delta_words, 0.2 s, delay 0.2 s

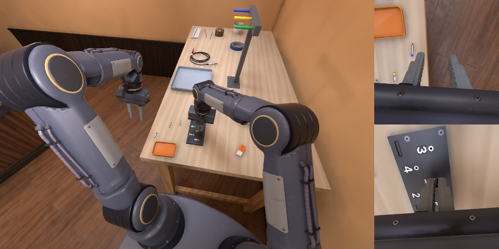R 64 590 442, 0 100 0, 97 0 -25, 5. L -211 494 433, -8 96 -25, -96 0 28, 36. Camera 626, 0 79 62, 100 0 0

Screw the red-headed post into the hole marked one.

R near 1 tipaway 0 open 15 L right 0
